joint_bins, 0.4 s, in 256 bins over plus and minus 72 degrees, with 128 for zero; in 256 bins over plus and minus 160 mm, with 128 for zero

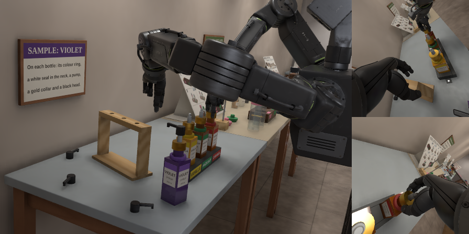R joints 144 4 -135 119 108 -72 144, 428 -92 971, 0 -1 -100, 53 -85 1, 35, tips 11 16 104, 20 62 105, 6 64 105, -8 33 48, -18 33 43. L joints 123 62 -112 107 122 -59 -27, 485 206 1032, 0 0 -100, -43 90 0, 46, tips 13 -10 105, 20 -69 106, 5 -69 106, -8 -34 56, -18 -33 50. Torso joints 646. Base. Camera 13 1080 1249, 41 -88 -24, -89 -44 9

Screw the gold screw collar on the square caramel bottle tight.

119 165 134 148 77 144 76 130 128 126 128 128 131 128 128 129 128 127 129 131 128 127 130 128 128 128 128 128 128 128 146 128 128 128 128 128 128 128 128 128 128 128 128 128 128 128 128 128 128 128
